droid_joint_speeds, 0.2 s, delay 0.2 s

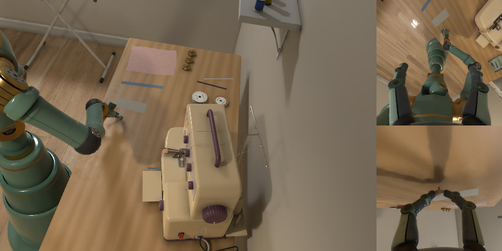R joints 37 29 -81 89 1 -53 -19, 400 -57 21, 62 12 -78, -21 98 -2, 9, tips 0 -10 96, 0 10 97. L joints 151 4 -121 67 -29 98 -41, 358 -14 566, 0 0 -100, 0 -100 0, 83, tips 0 50 96, 0 -49 97. Torso joints 452. Camera 5 -888 1069, 45 46 -77, 79 -61 10

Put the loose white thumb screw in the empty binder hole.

[0.13, 0.40, 0.09, 0.70, 0.26, -0.33, -0.13, 1.00, 0.000, 0.000, 0.000, 0.000, 0.000, 0.000, 0.00, 0.00, 0.00, 0.00, 0.00, 0.00, 0.00, 0.00, 0.000, 0.000, 0.000, 0.000, 0.000, 0.000, 0.000]
